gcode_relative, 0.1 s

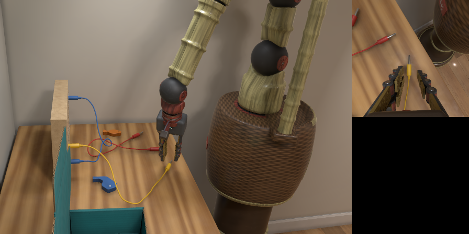R 336 190 71, -4 -25 -97, -99 15 0, 32. Camera 302 1241 734, 2 -90 -44, -99 -8 10

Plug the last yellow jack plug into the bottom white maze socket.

G91 G1 X1.6 Y-0.1 Z-9.0 A0.0 B0.1 C-0.5 S31.8
